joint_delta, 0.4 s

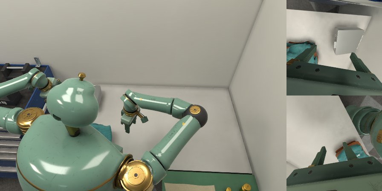R joints 108 21 -99 119 -112 93 -23, 355 -31 202, -1 5 -100, -100 -3 1, 55. L joints 96 109 -86 139 -119 86 -69, 327 414 222, 34 -7 -94, 91 27 31, 109. Torso joints 327. Base. Camera -177 -402 1131, 59 33 -74, 48 -88 -1

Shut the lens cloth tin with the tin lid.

done
